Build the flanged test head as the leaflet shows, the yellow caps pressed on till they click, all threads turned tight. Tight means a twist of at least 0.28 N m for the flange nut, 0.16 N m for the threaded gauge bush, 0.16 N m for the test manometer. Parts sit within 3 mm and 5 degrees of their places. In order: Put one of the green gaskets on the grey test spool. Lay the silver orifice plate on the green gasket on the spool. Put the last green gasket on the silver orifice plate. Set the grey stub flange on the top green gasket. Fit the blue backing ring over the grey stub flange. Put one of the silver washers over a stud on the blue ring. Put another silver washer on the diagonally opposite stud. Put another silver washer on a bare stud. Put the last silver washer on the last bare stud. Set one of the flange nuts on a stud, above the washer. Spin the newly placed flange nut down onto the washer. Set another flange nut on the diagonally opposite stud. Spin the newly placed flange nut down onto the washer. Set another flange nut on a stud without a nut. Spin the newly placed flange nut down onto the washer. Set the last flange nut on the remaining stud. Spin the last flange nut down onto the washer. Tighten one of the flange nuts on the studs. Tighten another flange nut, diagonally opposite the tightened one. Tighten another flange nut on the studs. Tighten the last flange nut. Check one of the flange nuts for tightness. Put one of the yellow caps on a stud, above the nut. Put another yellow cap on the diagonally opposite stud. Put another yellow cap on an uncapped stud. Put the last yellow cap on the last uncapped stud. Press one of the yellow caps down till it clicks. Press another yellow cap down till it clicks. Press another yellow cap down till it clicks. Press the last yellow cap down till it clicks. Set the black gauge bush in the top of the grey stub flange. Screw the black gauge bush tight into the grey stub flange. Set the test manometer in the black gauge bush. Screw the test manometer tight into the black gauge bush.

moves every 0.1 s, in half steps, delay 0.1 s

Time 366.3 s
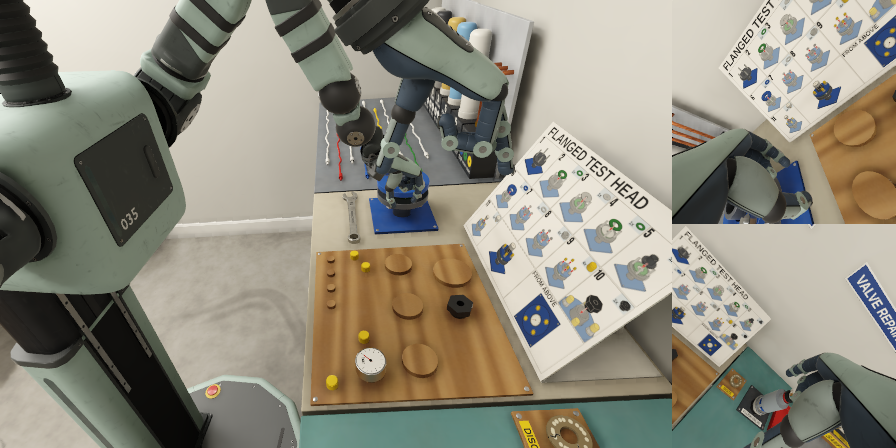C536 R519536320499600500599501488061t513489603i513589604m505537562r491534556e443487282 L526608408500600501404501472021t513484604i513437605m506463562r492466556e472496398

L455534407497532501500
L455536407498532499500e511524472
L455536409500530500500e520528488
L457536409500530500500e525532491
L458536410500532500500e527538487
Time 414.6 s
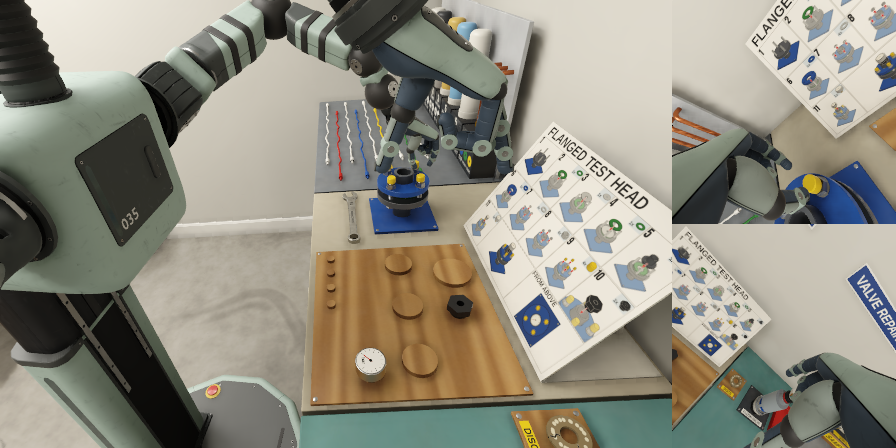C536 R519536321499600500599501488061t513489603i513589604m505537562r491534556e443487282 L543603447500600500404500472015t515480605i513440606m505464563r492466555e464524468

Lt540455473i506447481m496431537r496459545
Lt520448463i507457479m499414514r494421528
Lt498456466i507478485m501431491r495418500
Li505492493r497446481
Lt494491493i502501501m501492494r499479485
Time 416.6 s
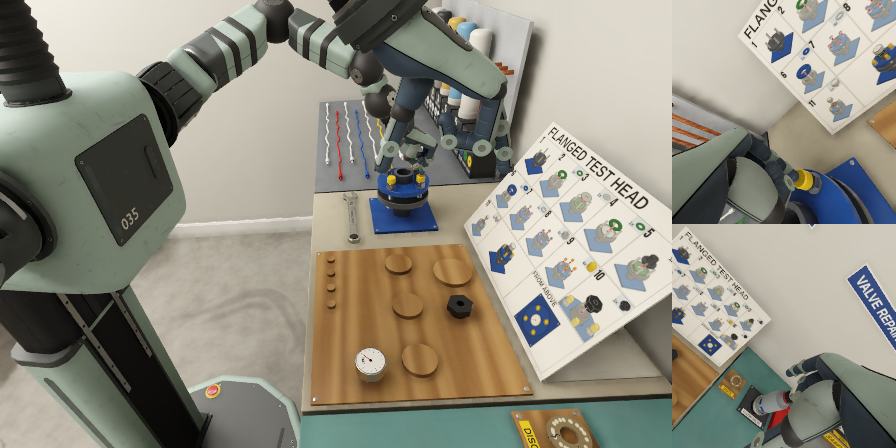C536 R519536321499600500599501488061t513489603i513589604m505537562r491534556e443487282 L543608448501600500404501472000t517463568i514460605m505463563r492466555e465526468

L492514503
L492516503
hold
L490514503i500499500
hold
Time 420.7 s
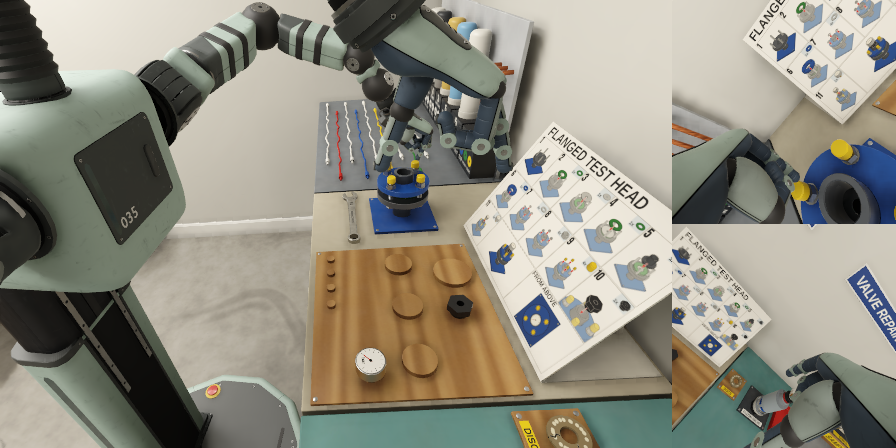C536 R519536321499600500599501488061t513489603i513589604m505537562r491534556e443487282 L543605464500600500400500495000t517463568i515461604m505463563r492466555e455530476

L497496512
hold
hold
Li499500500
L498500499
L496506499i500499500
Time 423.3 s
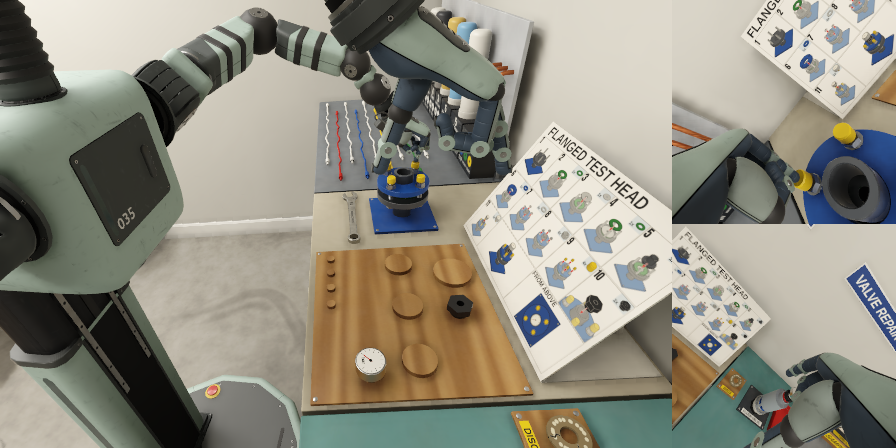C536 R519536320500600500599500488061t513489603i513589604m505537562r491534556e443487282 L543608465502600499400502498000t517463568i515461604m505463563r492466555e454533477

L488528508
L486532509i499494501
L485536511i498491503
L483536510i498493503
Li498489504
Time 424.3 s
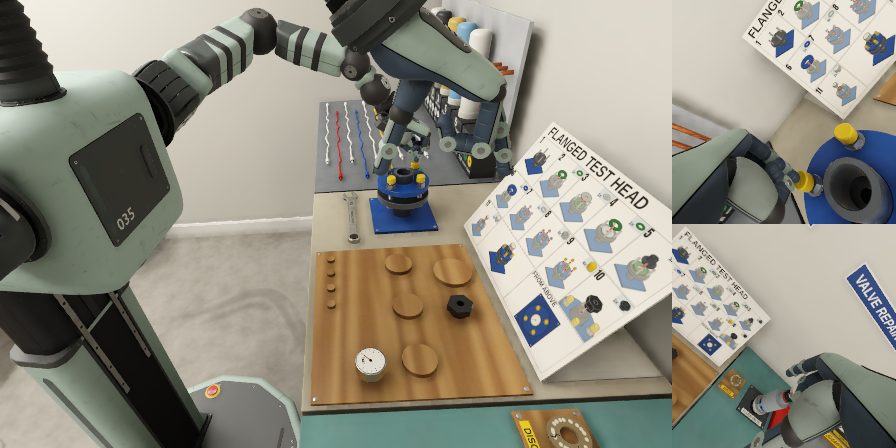C536 R519536320499600501599501488061t513489603i513589604m505537562r491534556e443487282 L543608466503600499400503498000t517463568i515461604m505463563r492466555e454533477

L491508501i498490503
L496498499i498493502
L498486499
L498478499
Li500502499
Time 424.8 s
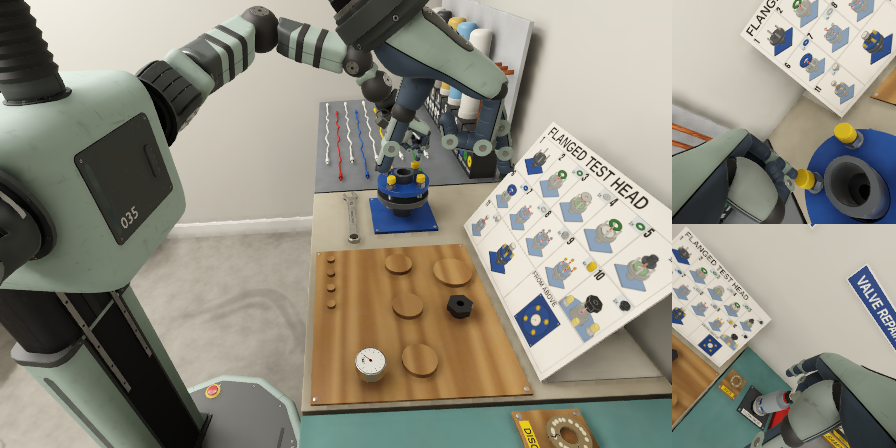C536 R520536321499600500599501488061t513489603i513589604m505537562r491534556e443487282 L543606466500600500400500498000t517463568i513454606m505463563r492466555e454531477

L494490498i501505499
Li501505499
Li501503499
hold
hold
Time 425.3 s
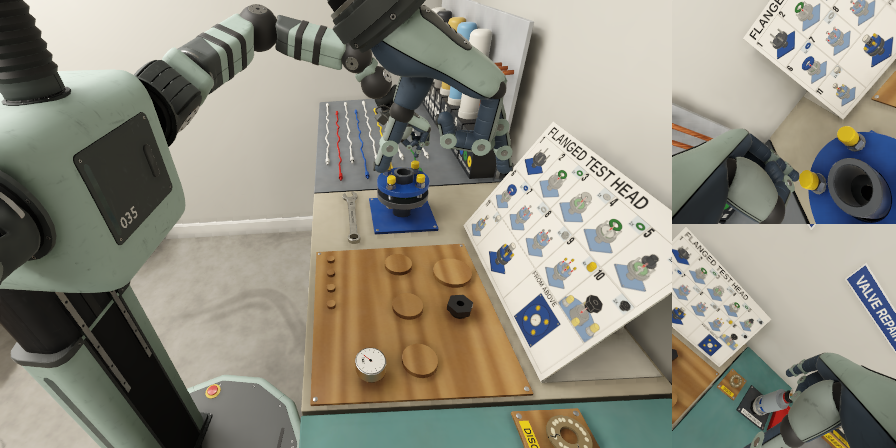C536 R519536321499600500599501488061t513489603i513589604m505537562r491534556e443487282 L542605466500600500400500498000t517463568i515461604m505463563r492466555e454531477

L499504497
L497510497i499499501
L497514497
L497514497
L498510499i500499501
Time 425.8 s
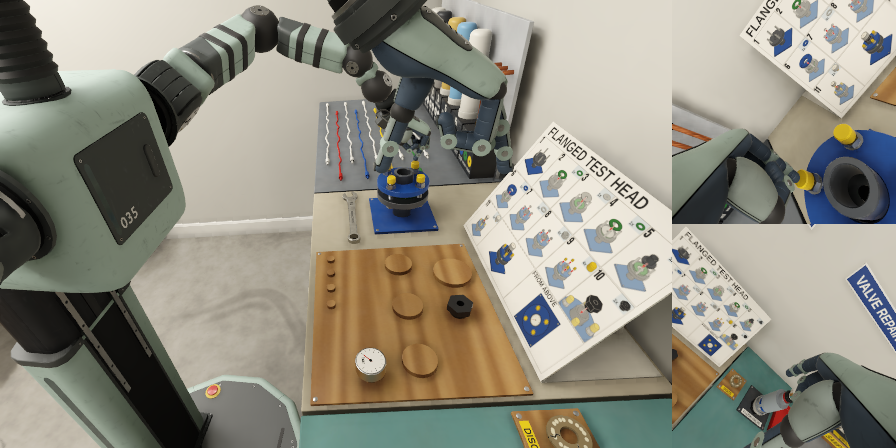C536 R519536321499600500599501488061t513489603i513589604m505537562r491534556e443487282 L543608465500600500400500498000t517463568i515461604m505463563r492466555e455531476

L496508500i500501500
L493512501i500499500
L492516503i500497501
Li500498501e502510501
L492516503i499494502
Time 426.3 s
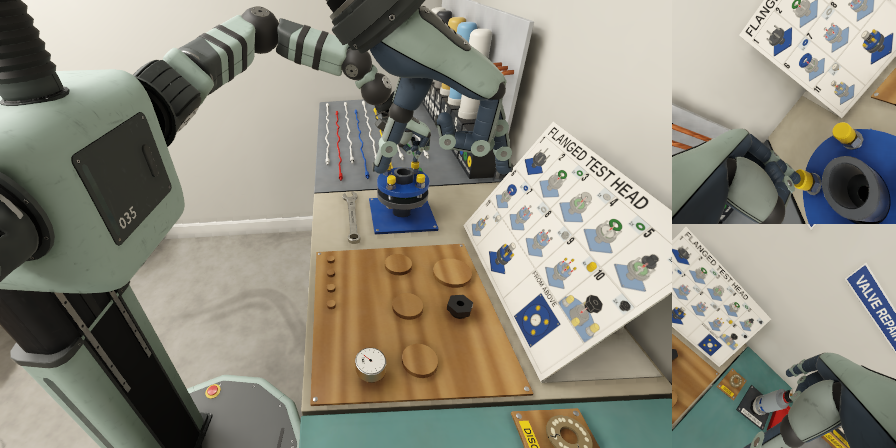C536 R519536320500600500599500488061t513489603i513589604m505537562r491534556e443487282 L543608466501600500400501498000t517463568i515463603m505463563r492466555e454532477

hold
Li499496501
hold
L492520503
L491522505i499495502
L489526506i499494502
L488528508i499493502
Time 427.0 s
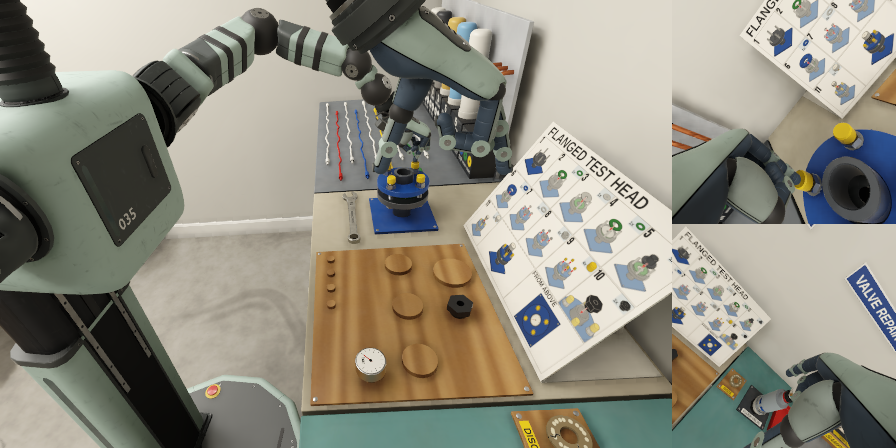C536 R519536320500600500599500488061t513489603i513589604m505537562r491534556e443487282 L543609465502600499400502498000t517464568i515464603m505463563r492466555e454533477

L488530508
Li498492502
Li498491503
hold
Li498490503
L487536510i498489503
L487540512i497488504
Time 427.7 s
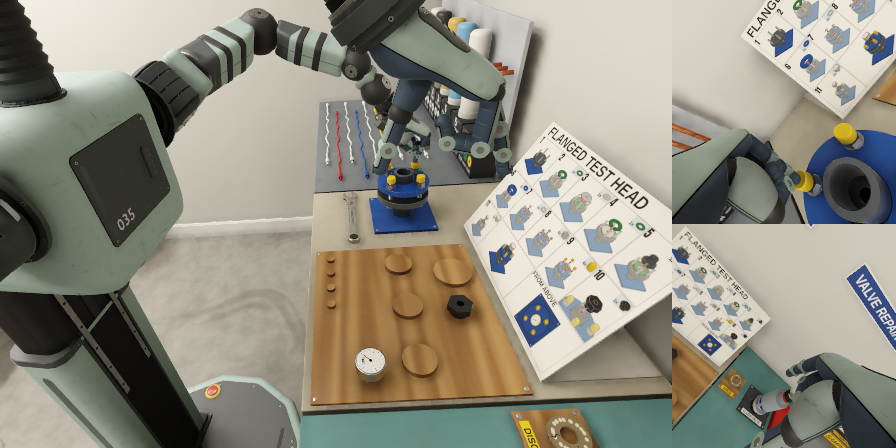C536 R519536320500600500599500488061t513489603i513589604m505537562r491534556e443487282 L543609466502600499400502498000t517463568i515464603m505463563r492466555e455533477

Li498488503
hold
Li497487504
Li497485505
Li496483506
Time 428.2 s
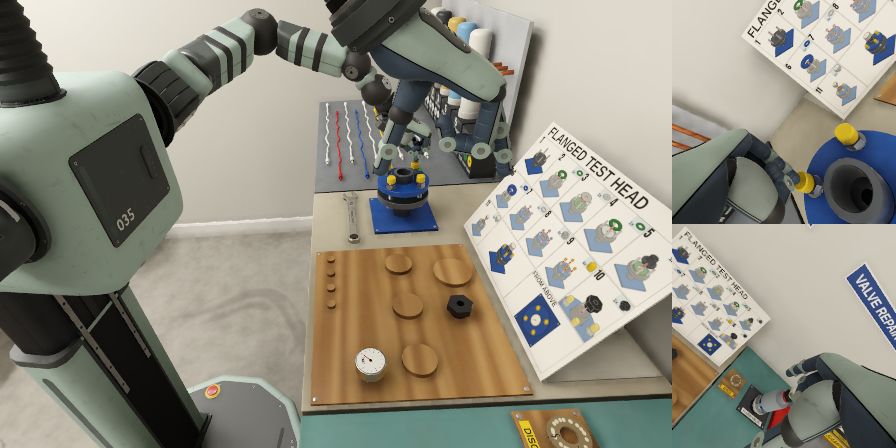C536 R519536320500600501599501488061t513489603i513589604m505537562r491534556e443487282 L544609466503600499400503498000t517463568i515465602m505463563r492466555e455533477

L484530507i497484505
L490520504
L493510501i497485504
L496498499
L498488499
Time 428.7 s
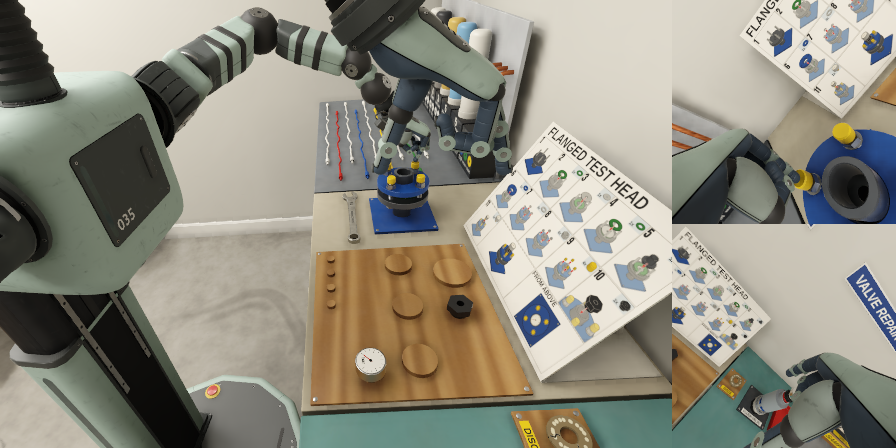C536 R519536320499600500599501488061t513489603i513589604m505537562r491534556e443487282 L542608465501600499400501498000t517463568i515461604m505463563r492466555e454532477

L498480499i497487503
L496480499i500501500
Li502510498
Li502511497
hold
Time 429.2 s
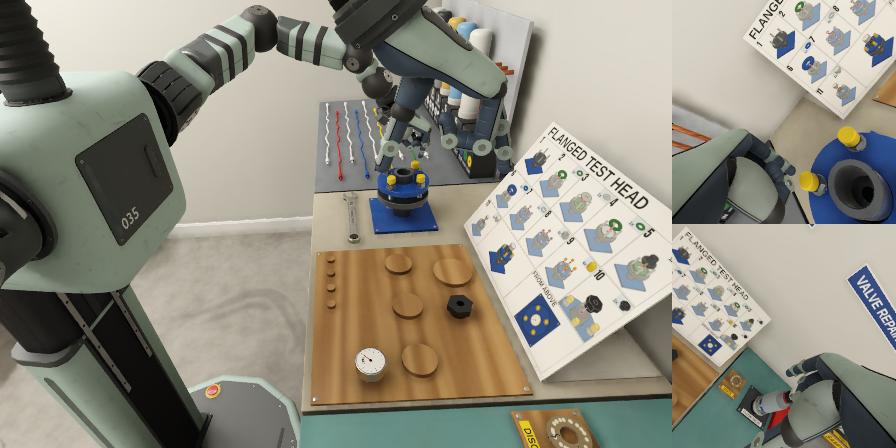C536 R519536321499600500599501488061t513489603i513589604m505537562r491534556e443487282 L543605465500600500400500498000t517463568i514454606m505463563r492466555e454531477

Li500504499
Li500503499
L488498497
L469496496i500501500
L447496498
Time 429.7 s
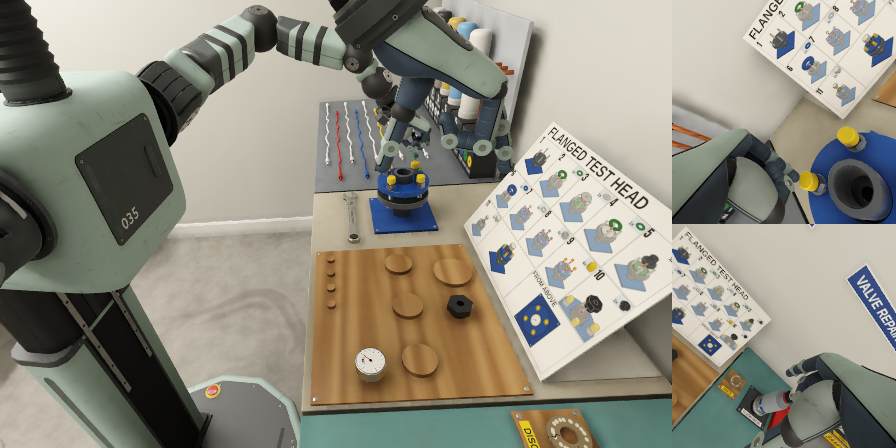C536 R520536321499600500599501488061t513489603i513589604m505537562r491534556e443487282 L541605465500600500400500498000t517463568i515462604m505463563r492466555e451532478

L429496500i500499501
L427498499i500499500
L441500498
L465498497
L484498496502502501500
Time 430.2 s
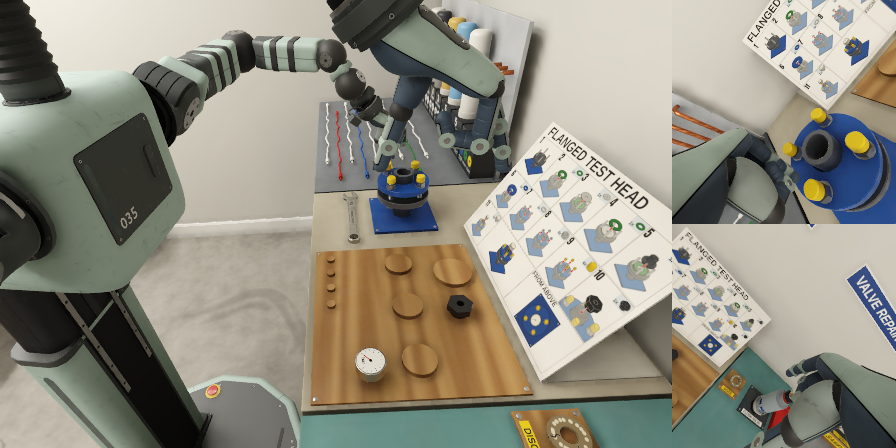C536 R519536321500600500599501488061t513489603i513589604m505537562r491534556e443487282 L526605465500600499400500498000t517463568i515462604m505463563r492466555e437547485

Li500499500
hold
Li500499500
Li499498501
L496498500
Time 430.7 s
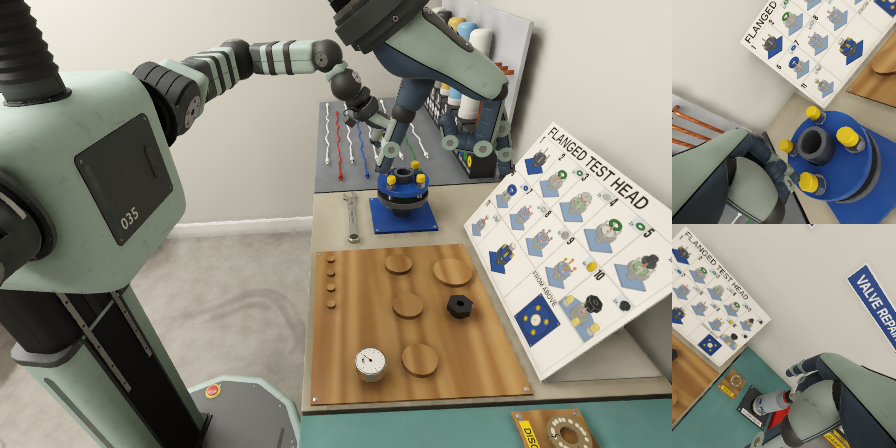C536 R519536321499600500599501488061t513489603i513589604m505537562r491534556e443487282 L525605465500600500400500499000t517463568i515462604m505463563r492466555e436547485

L496498500i500499501
L497498501i500499500
Li500499500
hold
hold
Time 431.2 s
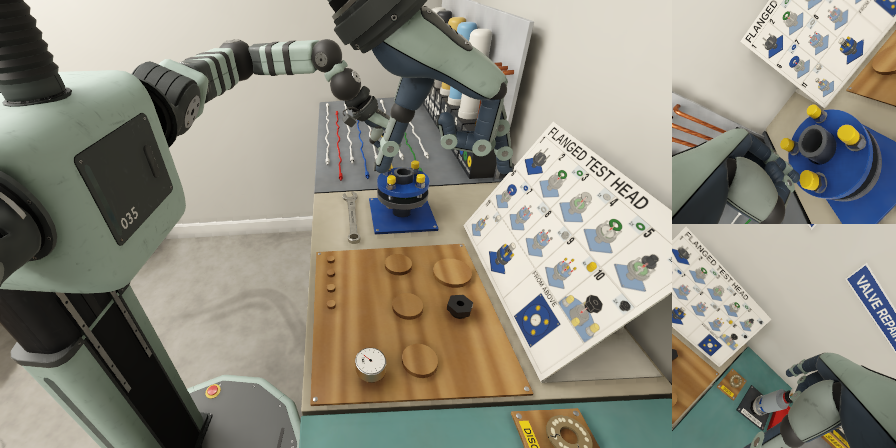C536 R519536321499600500599501488061t513489603i513589604m505537562r491534556e443487282 L525605465500600500400500499000t517463568i515460604m505463563r492466555e436548485

L497504497
L495510496
L495512496
L494512498
L496510499
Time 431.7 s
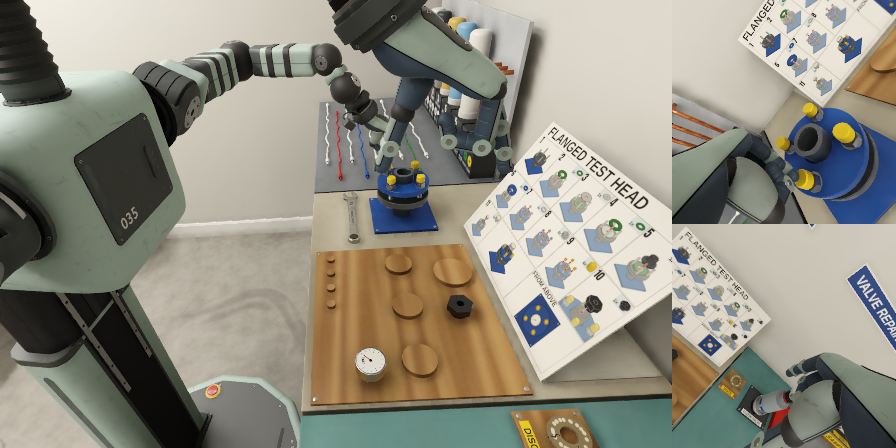C536 R519536321499600500599501488061t513489603i513589604m505537562r491534556e443487282 L525608465500600500400500499000t517463568i515460604m505463563r492466555e436548485

L496510500
L494512500i499497501
L491514501
hold
L493514501
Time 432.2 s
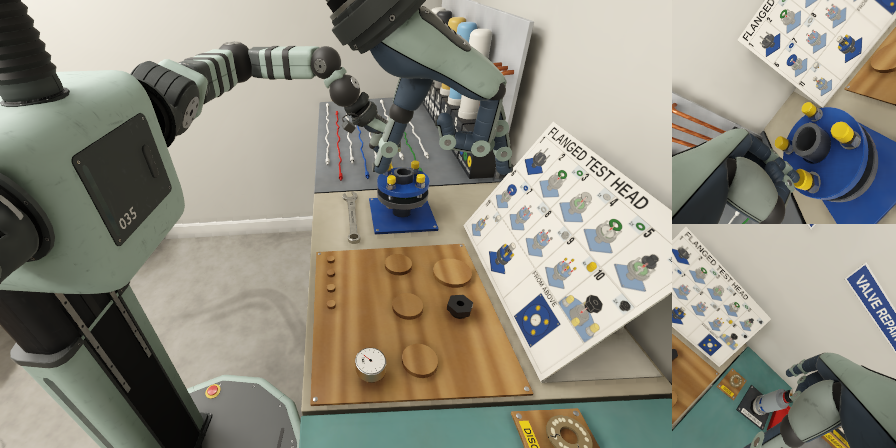C536 R519536320500600500599501488061t513489603i513589604m505537562r491534556e443487282 L525608465501600500400501499000t517463568i515461604m505463563r492466555e436549485

Li499496502
hold
hold
L490516503i499497501
L490520503
